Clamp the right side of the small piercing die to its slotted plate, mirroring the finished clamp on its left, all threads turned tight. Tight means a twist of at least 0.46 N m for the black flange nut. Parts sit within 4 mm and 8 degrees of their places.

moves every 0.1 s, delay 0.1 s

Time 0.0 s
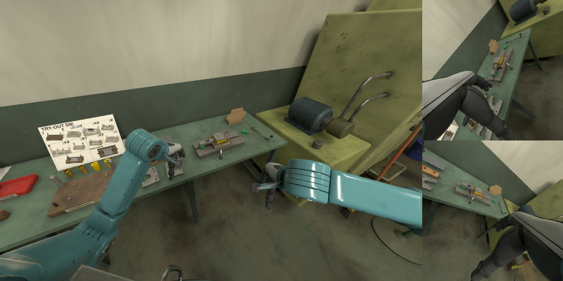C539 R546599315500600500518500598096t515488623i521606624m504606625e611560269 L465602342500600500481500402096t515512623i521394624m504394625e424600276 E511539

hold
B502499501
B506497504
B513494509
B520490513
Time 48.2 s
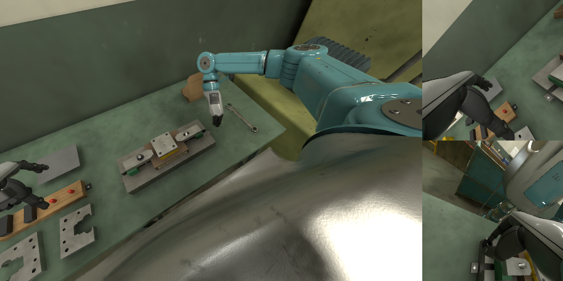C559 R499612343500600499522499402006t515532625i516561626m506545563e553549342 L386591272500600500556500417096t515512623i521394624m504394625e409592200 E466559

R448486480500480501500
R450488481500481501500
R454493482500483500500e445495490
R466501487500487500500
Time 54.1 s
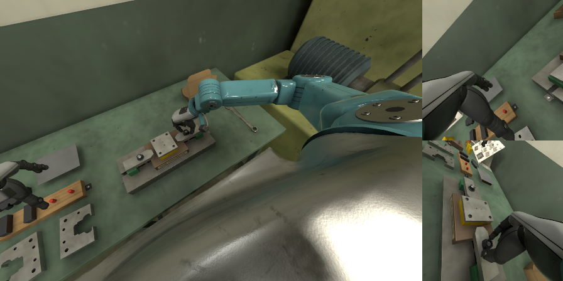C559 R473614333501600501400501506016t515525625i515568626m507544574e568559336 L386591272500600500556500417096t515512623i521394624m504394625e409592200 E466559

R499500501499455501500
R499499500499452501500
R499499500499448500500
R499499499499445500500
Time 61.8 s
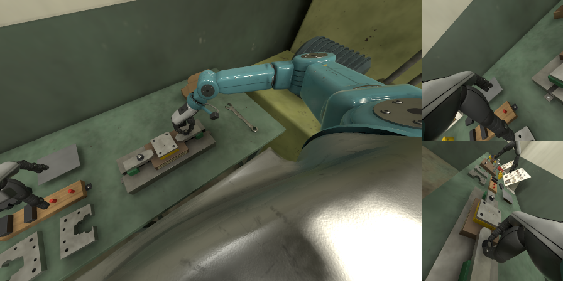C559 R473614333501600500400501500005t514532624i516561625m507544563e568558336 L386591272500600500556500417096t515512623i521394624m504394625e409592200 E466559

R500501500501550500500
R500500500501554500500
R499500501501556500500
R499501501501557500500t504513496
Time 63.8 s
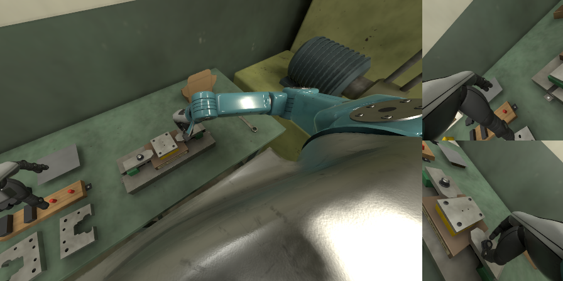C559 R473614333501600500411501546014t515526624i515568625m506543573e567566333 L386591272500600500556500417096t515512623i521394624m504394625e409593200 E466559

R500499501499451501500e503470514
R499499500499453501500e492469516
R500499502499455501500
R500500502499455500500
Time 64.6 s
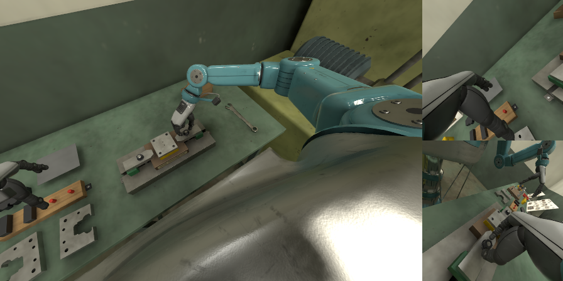C559 R473613334500600500440500420014t515526624i515568625m507543574e550555340 L386591272500600500556500417096t515512623i521394624m504394625e409592200 E466559

R500501500500448500500
R500501499500448500500
R500501500501451499500t500501500i500499500
R500501501501460499500e464492493
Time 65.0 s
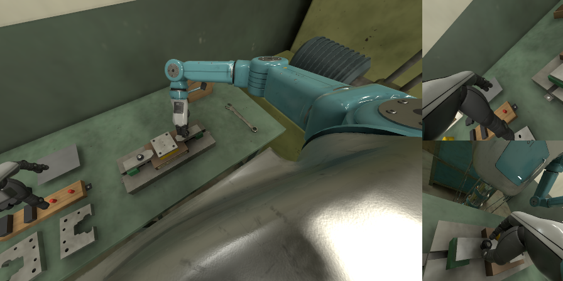C559 R473614333499600499519499402014t515526624i515568625m507543574e530554337 L386592272500600500556500417096t515512623i521394624m504394625e409592200 E466559

R501502500501471499500t501507499i501494499m500501499
R501501500501485499500t500499500i500500501m500501501
R500501500501495500500t500504499i500496499m499500500
R500500501t501509498i501491498m500500497
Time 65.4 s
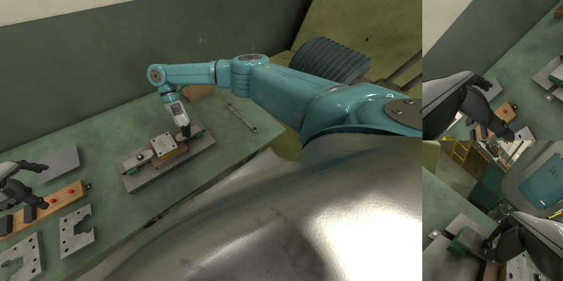C559 R473614333500600499545499411011t515529624i516566625m507544574e524553336 L386591272500600500556500417096t515512623i521394624m504394625e409592200 E466559

Rt501511498
Rt501511497i502490497m500500497
R500500500500502499500t501511497i502490497m500500497
R500500500500510499500t501512497i502488496m500500497
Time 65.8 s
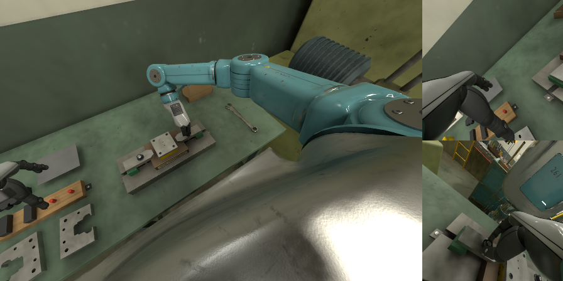C559 R473614334500600500545500411005t516533623i516562624m506544570e524553336 L386591272500600500556500417096t515512623i521394624m504394625e409592200 E466559

R500500500500520500500i501488496m500500497
R500501500500534500500m500500497
R500501500500545500500t502512496i501488496m500500497e541505508
R500500500500550500500
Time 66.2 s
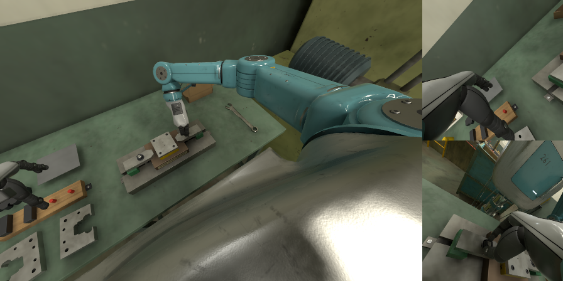C559 R473614334500600500508500400005t514533623i516561624m507544566e535554339 L386591272500600500556500417096t515512623i521394624m504394625e409592200 E466559

R500500500500551500500m500500497
R500501500500552500500
R500501500500551501500e548498499
R500500500500549501500t503512496m500501499
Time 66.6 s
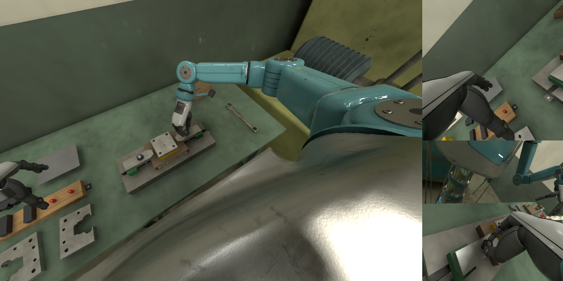C559 R473614334501600500431501428005t514533623i516561624m507544563e555555340 L386591272500600500556500417096t515512623i521394624m504394625e409592200 E466559

R500500500500548501500
R500501500500546500500e528502494
R500501499500545500500e521518488
R500501499500546500500e514532482
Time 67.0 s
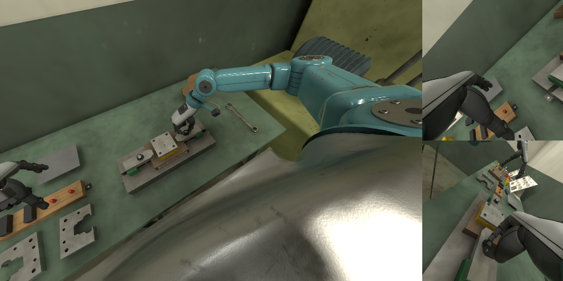C559 R473614334501600500402501479005t515533623i516561624m507545562e567557337 L386591272500600500556500417096t515512623i521394624m504394625e409592200 E466559

R500501500500549500500
R500501501500552500500
R499501500501552500500
R500501500501552500500
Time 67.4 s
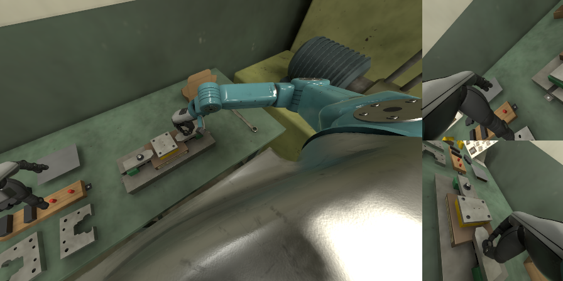C559 R473615333500600499413501549005t515533623i516561624m507545562e565570331 L386591272500600500556500417096t515512623i521394624m504394625e409592200 E466559

R500501500501552500500
R500500500501546499500t502506498i501494498e461520489
R500500500500535499500t499500500i500499500
R500500500500522499500t500499500i500501500
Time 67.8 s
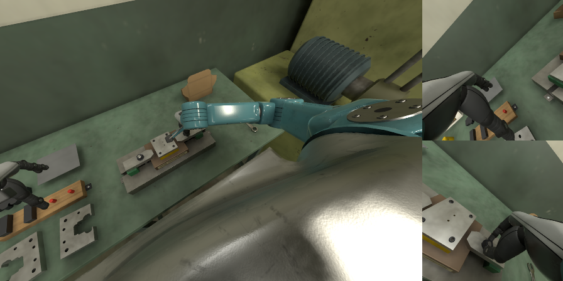C559 R472615334499600500469500595006t514532623i516562624m507545562e552579326 L386592272500600500556500417096t515512623i521394624m504394625e409592200 E466559

R500500499500510499500t500499500i500502500
Rt501499500i500502500
hold
R500500500500500499500
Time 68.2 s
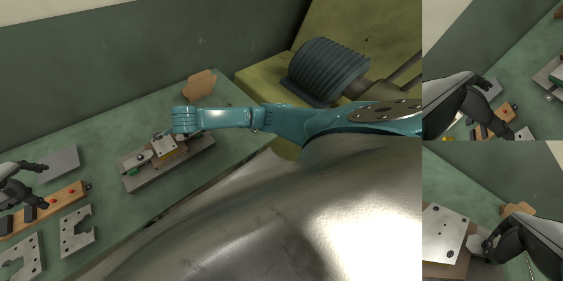C559 R472615333499600500478500598009t514530623i516564625m507545562e549580324 L386592272500600500556500417096t515512623i521394624m504394625e409592200 E466559

hold
hold
R500500500500489500500
R500500501500476500500
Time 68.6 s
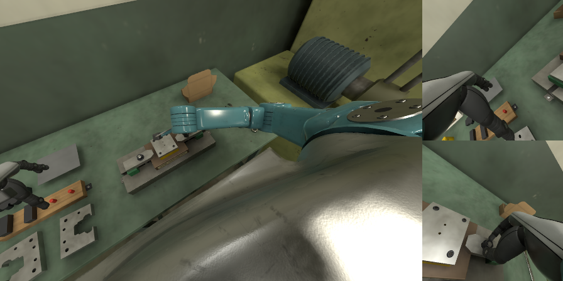C559 R472615333500600500476500597009t514530623i516564625m507545562e550580325 L386592272500600500556500417096t515512623i521394624m504394625e409592200 E466559

R501499501500462500500t501498500i500501500m500499504e534480514
R501499500500451500500t500498500
R501499500499445500500t500498500
R501499500499444501500m500500502
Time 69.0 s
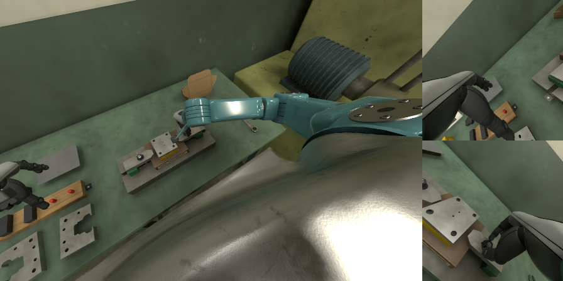C559 R473614333501600500425501566011t515528624i516565625m507544566e564570331 L386591272500600500556500417096t515512623i521394624m504394625e409592200 E466559

R500499500499448501500i499501500m500500503e517467514
R500499501499453501500t500499501i499502501m500500505
R500499502499455501500t500498501m500500505
R500499501499455501500m500500504
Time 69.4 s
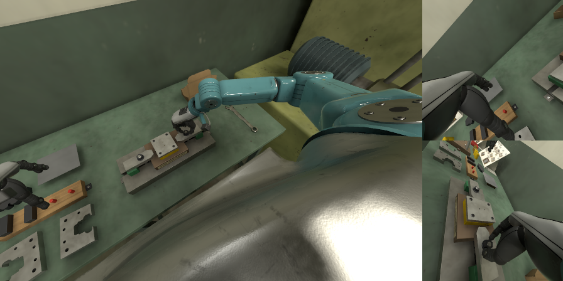C559 R473614334501600501400501490014t515527624i515567625m507543571e568559336 L386592272500600500556500417096t515512623i521394624m504394625e409592200 E466559

R499499500499455501500
R499499500499452500500m500500502
R500499500499448500500i500501500
R499500500499446501500
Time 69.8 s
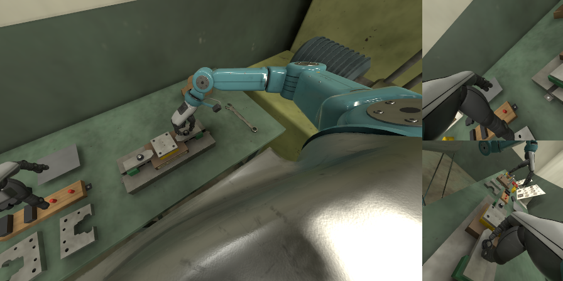C559 R473614334500600500424501435014t515526624i515568626m507543573e556558339 L386592272500600500556500417096t515512623i521394624m504394625e409592200 E466559

R500501499500444500500
R500501499500444500500e445492500
R500501500500445499500t501502500i500497500
R500501500501455499500t501505499i501495499e456489495
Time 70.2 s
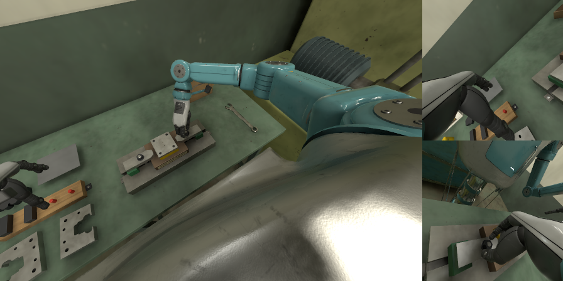C559 R473614334499600499495499400015t515526624i515568626m507543574e534556338 L386591272500600500556500417096t515512623i521394624m504394625e409592200 E466559

R500501500501467499500t500502500i500498500
R501501500501482499500t500505500i500495500
hold
R500500501501499500500t500504500i500495500
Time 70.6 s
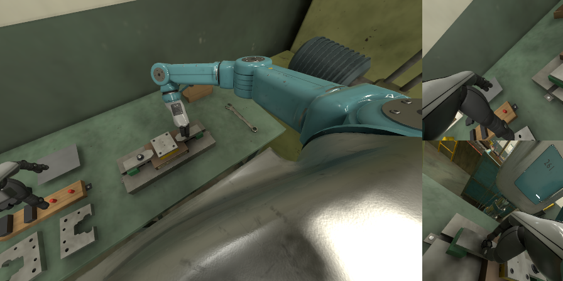C559 R473615334500600500535500406008t515531624i515563626m507543574e526554336 L386591272500600500556500417096t515512623i521394624m504394625e409592200 E466559

Rt500500499i500498500
R500500500500500500500t501505498i501493498
Rt501511497i502488496m500500497
Rt501516495i502484494
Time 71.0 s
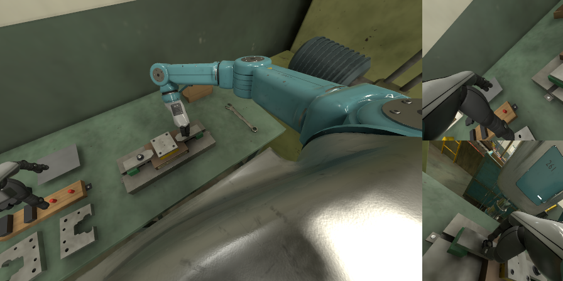C559 R473615334500600500535500406006t515531624i516561625m507543573e526554336 L386591272500600500556500417096t515512623i521394624m504394625e409592200 E466559

R500500500500501500500m500500497
R500500500500510500500m500500497
R500500500500521500500m500500497
R501500500500536500500t502515496m500500497
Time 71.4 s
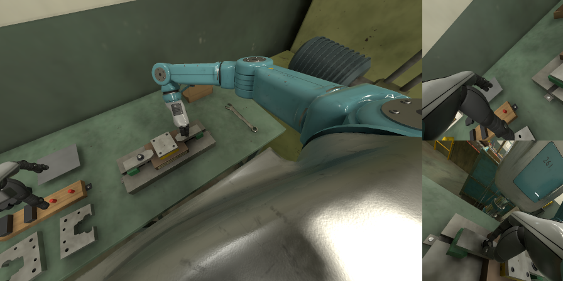C559 R473615334500600500521500402005t514532624i515561625m507544569e529555337 L386592272500600500556500417096t515512623i521394624m504394625e409592200 E466559

R500500500500548500500e545505507
R500500501500555500500m500500497
R500500501500556500500
R500501500500556500500e552500499
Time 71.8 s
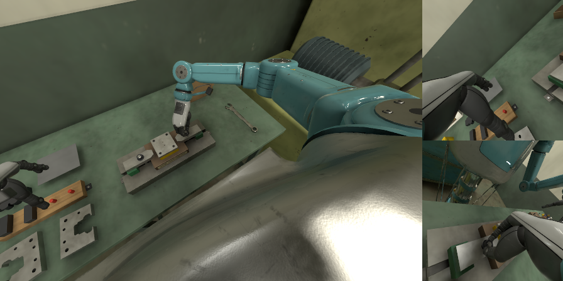C559 R473615334501600501439501420005t514532624i515560625m507544566e549557339 L386592272500600500556500417096t515512623i521394624m504394625e409592200 E466559

R500501500500556500500t503515495m500500497
R501501501500553501500
R501501500500549501500e529506492
R500501499500547501500t503515495m499501499e521523485
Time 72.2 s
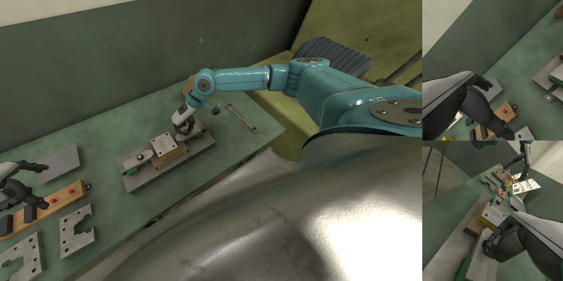C559 R473615334501600500401501484005t514532624i516560625m507544563e566556338 L386591272500600500556500417096t515512623i521394624m504394625e409592200 E466559

R499501499500549500500e512537479
R500501500500552500500
R500501500501555500500
R500501500501556500500
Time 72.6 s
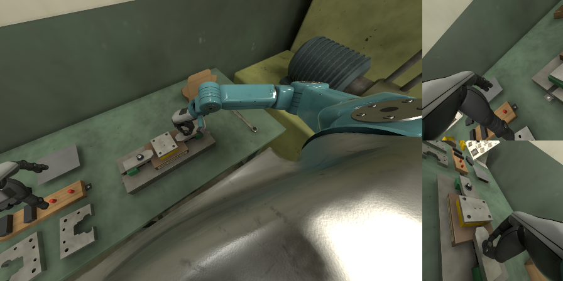C559 R473615333500600499418501557005t514532624i515561625m506545563e567570330 L386591272500600500556500417096t515512623i521394624m504394625e409592200 E466559

R499501500501557500500
R500500500501552500500t502509497i501491497
R500500499501541499500t500502500i500499500
R500500499500527499500t500499500i500501500
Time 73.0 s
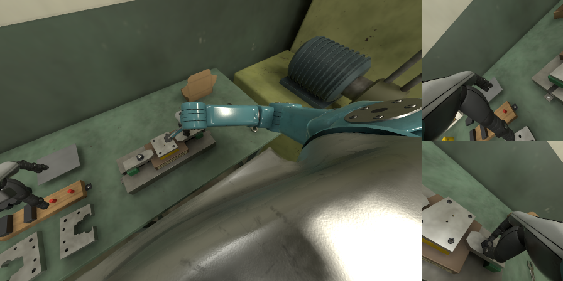C559 R472615334499600500467500594006t514531624i515561625m506545563e552582323 L386591272500600500556500417096t515512623i521394624m504394625e409592200 E466559

R500500499500513499500t500499500i500502500
Rt501498500i500502500
Rt501498500i500502500
Rt501496500i500504500m500499503
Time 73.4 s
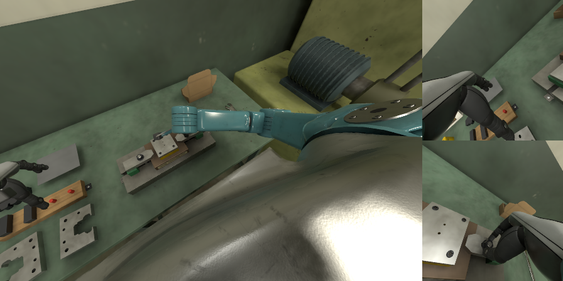C559 R472615333499600500478500598010t514529624i515564625m506545563e549584321 L386591272500600500556500417096t515512623i521394624m504394625e409592200 E466559

Rm500500504
Rm500497506
R500500500500495500500m500500506
R500499500500485500500i500501500
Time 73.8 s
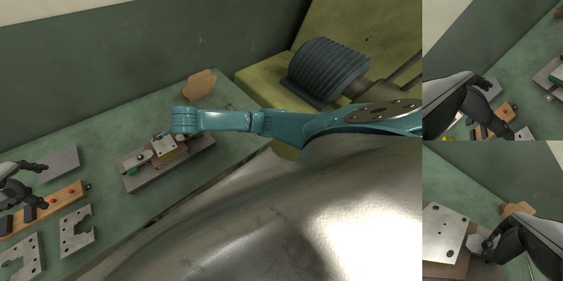C559 R472615333500600500475500597014t515526624i515567625m506542569e549583322 L386591272500600500556500417096t515512623i521394624m504394625e409592200 E466559

R500499501500471500500m500501504
R500499501500456500500
R500499500500447500500m500500502
R500499500499444500500m500500502e535466518
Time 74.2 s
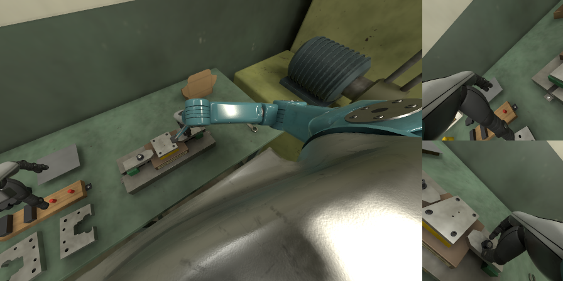C559 R472614333501600500419501559015t515526624i516568626m506543573e562576327 L386591272500600500556500417096t515512623i521394624m504394625e409592200 E466559

R501499500499445500500
R500499500499447501500e512462520
R500499500498450501500e499459522
R500498502499453501500e490467518
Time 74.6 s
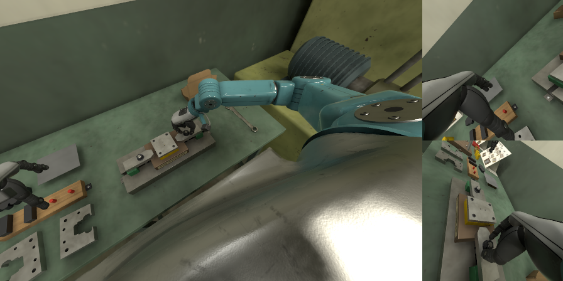C559 R473615333502600500400502496015t515526624i516568626m506543574e567560336 L386591272500600500556500417096t515512623i521394624m504394625e409592200 E466559

R500498502499454501500
R499500501499452501500
R499500500499447501500
R499499500499444500500
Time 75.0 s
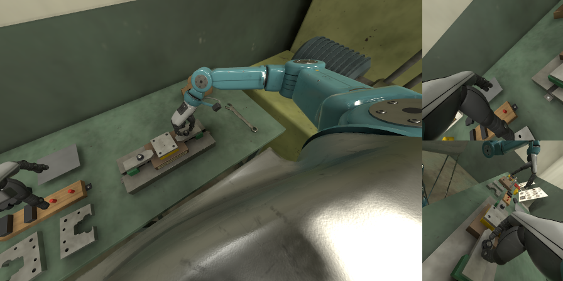C559 R473615334500600500428500431015t515526624i516568626m506543574e557557339 L386592272500600500556500417096t515512623i521394624m504394625e409592200 E466559

R499499499499443500500
R500501499500443500500
R500502499500443500500e445488497
R500501500501451499500t501501500i500498500
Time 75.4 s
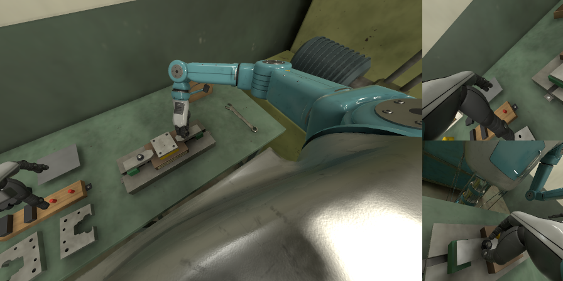C559 R472615333499600499512499401015t515526624i516568626m506543574e534555338 L386591272500600500556500417096t515512623i521394624m504394625e409592200 E466559

R500500501501463499500t501505499i500494499m500500499
R501501501501478499500t500502500i499497500m500500501
R501501501501491499500t500504499i500496499m500501500
Rt500509498i501491498m500500498
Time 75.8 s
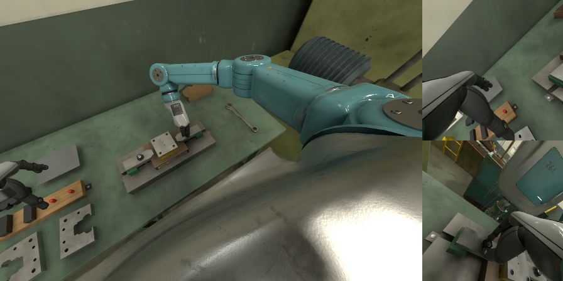C559 R473615334500600500538500408009t515530624i515564625m506543574e525553336 L386591272500600500556500417096t515512623i521394624m504394625e409592200 E466559

R500500500t500501500i500498499m500501500
R500500500500500500500t500503500i500496499m500500499
Rt501508498i501491497m500500497
Rt501512496i502487496
Rm500500497
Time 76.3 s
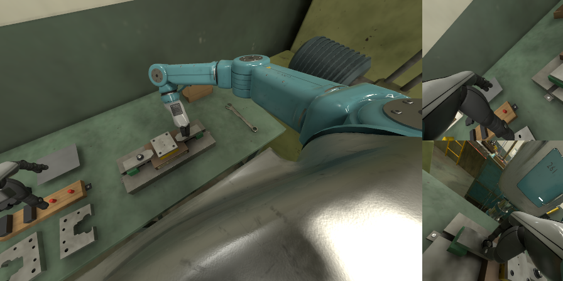C559 R473615334500600500538500408005t515532623i516561624m506544570e525553336 L386591272500600500556500417096t515512623i521394624m504394625e409592200 E466559

R500500500500507500500t501512496i502488496m500500497
R500500500500517500500m500500497
R500500500500532500500m500500497e527503506
R500500500501546500500m500500497
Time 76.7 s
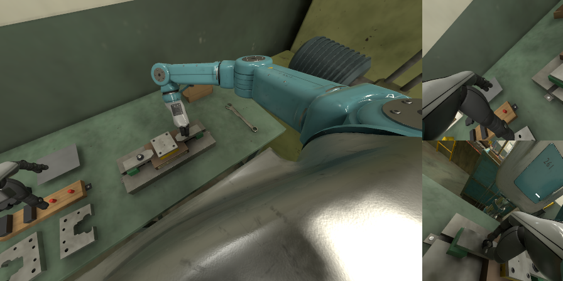C559 R473615333500600500522500402005t515532623i516561624m506544567e531554338 L386591272500600500556500417096t515512623i521394624m504394625e409592200 E466559

R500500500500554500500
R500500500500556500500t503512497m500500497e555504504
R500500501500556500500
R500500500500555501500
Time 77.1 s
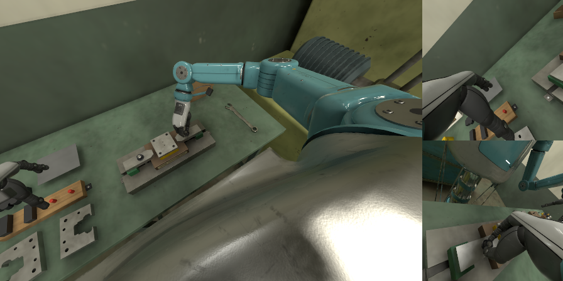C559 R472615334501600501447501415005t515532623i516561624m507544564e552556340 L386591272500600500556500417096t515512623i521394624m504394625e409592200 E466559

R500501500500553501500m500501499
R500501500500549501500
R500501499500546501500e524510490
R499501498500546501500e517529482
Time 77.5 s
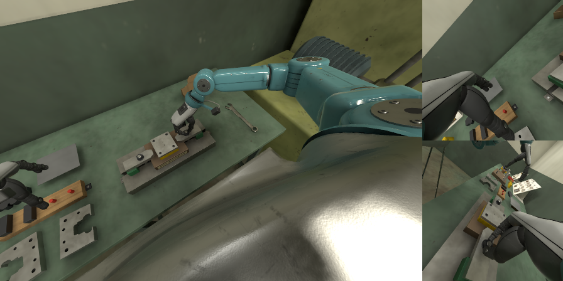C559 R472615334501600500402501483006t515532623i516561624m507545563e566557337 L386591272500600500556500417096t515512623i521394624m504394625e409592200 E466559

R500501499500549500500e507538479
R500501500500552500500
R499501500501555500500
R499501500501557500500
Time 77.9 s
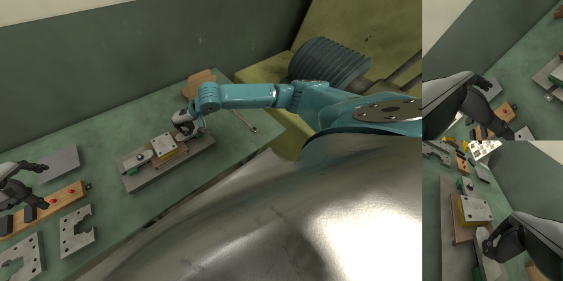C559 R472615333501600499416501554006t515532623i516561624m507545563e565571330 L386591272500600500556500417096t515512623i521394624m504394625e409592200 E466559

R499501500501557500500t502511497i501490497
R500500499501549500500t501505499i501495499
R500500499501536499500t500500499i500501500
R500500499500521499500t500499500i500501500
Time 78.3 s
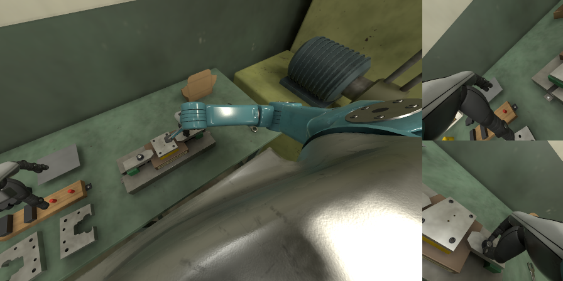C559 R472615333499600500466500594007t514531624i516561624m507545563e551582323 L386591272500600500556500417096t515512623i521394624m504394625e409592200 E466559

R500500499500509499500t501499500i500502500
Rt501498500i500502500
hold
hold
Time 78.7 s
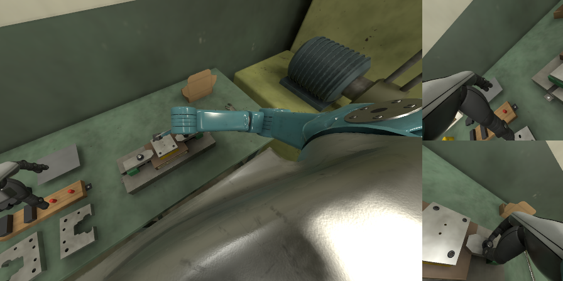C559 R472615333499600500478500598010t515529623i516564625m507545563e548583322 L386591272500600500556500417096t515512623i521394624m504394625e409592200 E466559

R500500500500490500500e509493507
R500499500500478500500t500498500i500501500m500499505
R501499501500465500500t500498501i500502501m500499506
R500499501500455500500t500498501i499503501m500500506
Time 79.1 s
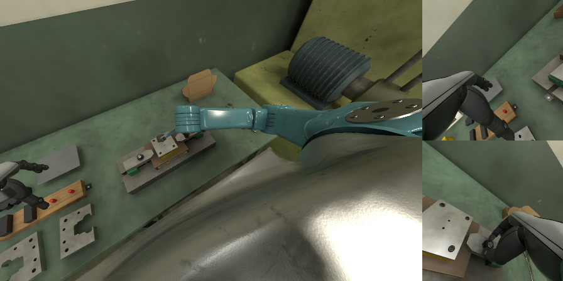C559 R472615333500600500451500587012t515527624i516565625m507544566e556579325 L386591272500600500556500417096t515512623i521394624m504394625e409592200 E466559

R500499500499450500500m500498504
R500499500499449500500m500499504
R501499500499449501500
R500499500499449501500m500500502
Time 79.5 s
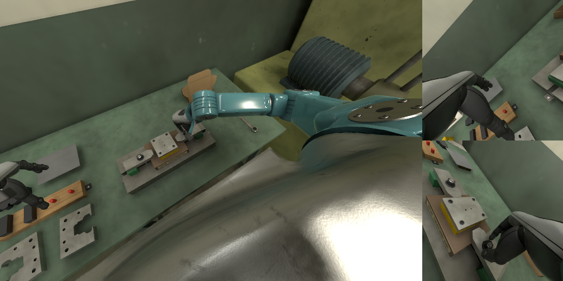C559 R472615333501600500405501531014t515526624i515568626m507542571e568568331 L386591272500600500556500417096t515512623i521394624m504394625e409592200 E466559

R500499501499451501500m500500502e499472516
R500499502499453501500m500501502
R500499502499452501500
R499499500499450500500
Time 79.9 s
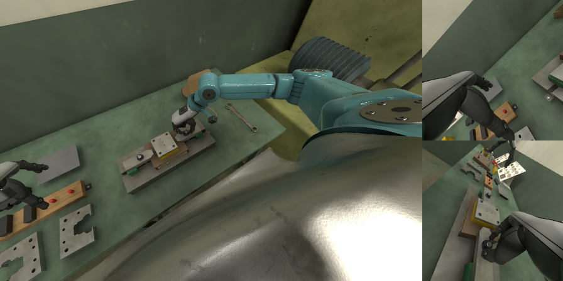C559 R473614333500600501408501461014t515526624i515568626m507543573e564560337 L386591272500600500556500417096t515512623i521394624m504394625e409592200 E466559

R499499499499449500500
R499500499499449500500
R500501500499449500500t500499500
R500501500500449500500
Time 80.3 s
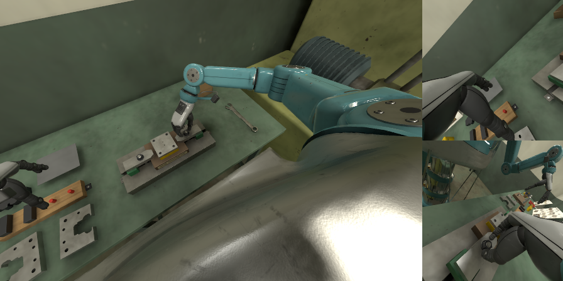C559 R472614333500600500451500413014t515526624i515568626m507543574e546560338 L386591272500600500556500417096t515512623i521394624m504394625e409592200 E466559

R500501499500449500500e450488499
R500501499501449499500t500502500i500498500
R500501501501458499500t501503499i501496499
R501501501501469499500t500501500i500498500
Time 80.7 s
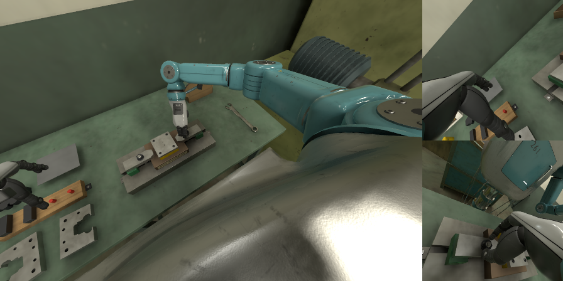C559 R472615333499600499528499404013t515527624i515566625m507543574e528556336 L386591272500600500556500417096t515512623i521394624m504394625e409592200 E466559

R501501500501482499500t501503499i501496499
Rt501508498i501492498m500500498
Rt500499500i500501500m499500501
Rt500500501i499500500m499500501
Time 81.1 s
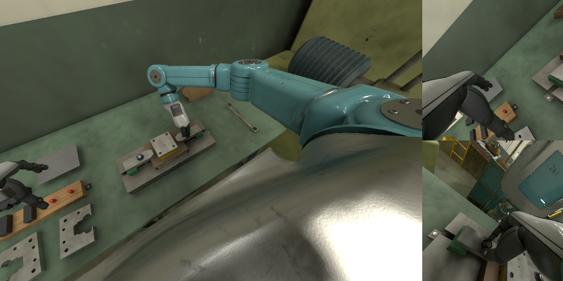C559 R473615333500600500543500410007t515530623i516561624m507543573e524555335 L386591272500600500556500417096t515512623i521394624m504394625e409592200 E466559

R500500500500500500500t500505499i500495499m500500499
Rt501513497i502487496m500500497
Rt501514496i502487496m500500497
R500500500500501500500i502487496m500500497
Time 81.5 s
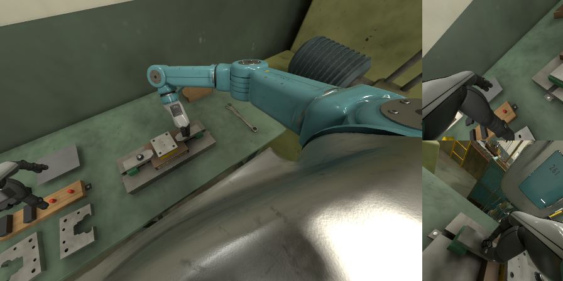C559 R473615333500600500542500409005t515531623i516560624m506543571e524555335 L386591272500600500556500417096t515512623i521394624m504394625e409592200 E466559

R500500500500508500500m500500497
R500500500500518500500t501513496m500500497
R501500501500531500500m500500497e526502507
R501500501500543500500
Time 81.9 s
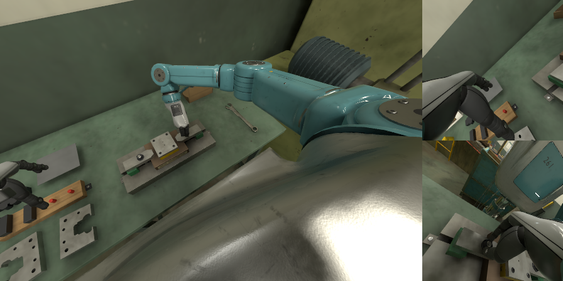C559 R473615333500600500518500402005t514531624i516560624m506543568e530556337 L386591272500600500556500417096t515512623i521394624m504394625e409592200 E466559

R500500500500549500500t503513496m500500497
R500500500500551500500
R500500501500551500500m500500497
R500500501500551500500e548500499
